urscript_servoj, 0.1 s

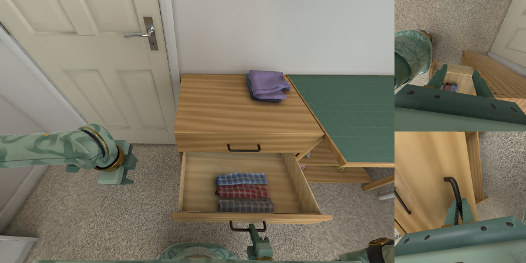R joints 27 39 -117 93 -21 -101 75, 237 -225 560, 82 -1 -57, -57 0 -82, 11. L joints 83 59 -94 139 90 -100 24, 371 214 832, 18 -1 -98, 98 1 18, 59. Torso joints 256. Base. Head 0 52. Camera 176 0 1283, 62 0 -78, 0 -100 0
servoj([0.4655, 0.6723, -2.0409, 1.6193, -0.3615, -1.7712, 1.3012]) # right
rq_move(231) # right
servoj([1.4467, 1.0283, -1.6333, 2.4305, 1.5668, -1.7434, 0.4143]) # left
rq_move(117) # left
set_torso([0.256])
set_base([0.000, 0.000, 0.0000])
set_head([0.0017, 0.9006])

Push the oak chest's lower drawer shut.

servoj([0.4691, 0.6724, -2.0415, 1.6204, -0.3586, -1.7662, 1.2963]) # right
rq_move(254) # right
set_base([0.000, 0.000, -0.0002])
set_head([0.0017, 0.9019])
